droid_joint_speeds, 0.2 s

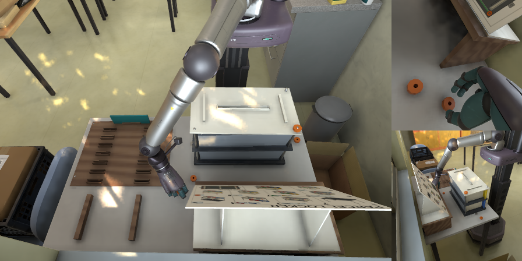R joints 24 101 -30 52 -84 -57 46, 552 -247 31, 0 0 -100, 77 64 0, 32, tips 15 23 125, 23 71 125, 6 71 125, -10 40 66, -22 39 59. Torso joints 929. Base. Camera 887 -115 917, -57 -7 -82, -3 100 -6

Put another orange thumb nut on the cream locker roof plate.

[0.04, 0.17, 0.00, -0.21, 0.01, 0.05, 0.05, 0.66, 0.000, 0.000, 0.000, 0.000, 0.000, 0.000, 0.000, 0.000, 0.000, 0.000, 0.000, 0.000, 0.000, 0.000, 0.000, 0.000, 0.000, 0.000, 0.00]
